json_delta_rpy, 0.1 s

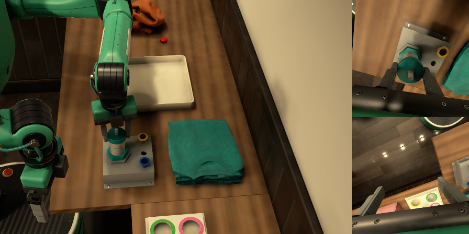R 464 -456 266, 0 0 -100, 0 100 0, 110. L 535 -161 133, 0 0 -100, 93 36 0, 50. Base. Camera 758 -985 1077, -5 69 -72, 99 11 3

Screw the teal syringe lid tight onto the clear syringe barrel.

{"left": {"grip": 0.59}}
